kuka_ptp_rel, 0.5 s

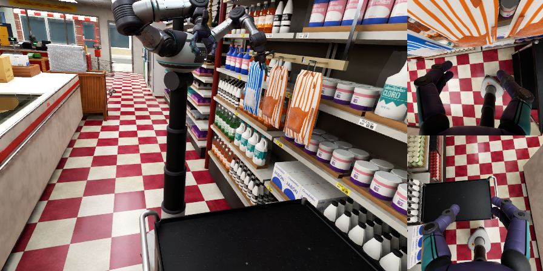R joints 154 75 52 125 75 100 -5, 311 -345 1536, 46 -45 -76, -71 -71 0, 40, tips 0 -26 96, 8 25 97, -8 25 97. L joints 144 32 30 111 97 71 -3, 358 260 1450, 22 46 -86, 54 -79 -28, 55, tips 0 34 95, 8 -33 96, -8 -33 96. Torso joints 764. Camera 648 -1001 1560, -40 84 -37, 88 46 8

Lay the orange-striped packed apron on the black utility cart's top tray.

L: PTP_REL {A1 -12.82, A2 9.19, A3 21.84, A4 -6.01, A5 -2.17, A6 -1.91, A7 48.38}
L: GRIP(55.8)
